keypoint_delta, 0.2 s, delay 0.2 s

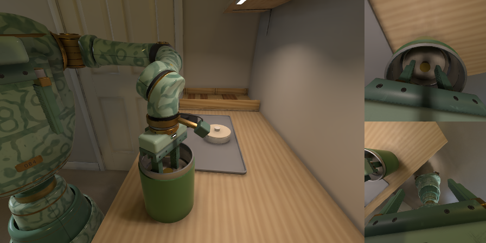R -230 115 174, 0 100 0, -56 0 -83, 110. L -41 288 309, 0 100 0, -56 0 -83, 50. Camera 392, -1 45 89, 100 2 0

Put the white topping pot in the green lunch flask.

R500500500500500500500500500 L501447501
